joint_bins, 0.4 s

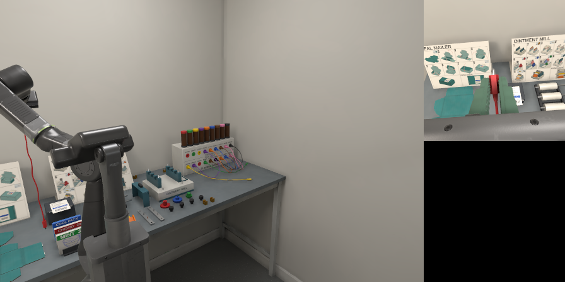R joints -40 3 47 -32 82 29, 480 127 575, 83 1 -56, 1 -100 0, 12. Torso joints 319. Base. Camera -723 150 732, 76 -59 -27, -61 -79 -1

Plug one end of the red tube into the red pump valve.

128 128 128 128 128 128 0 128 127 106 128
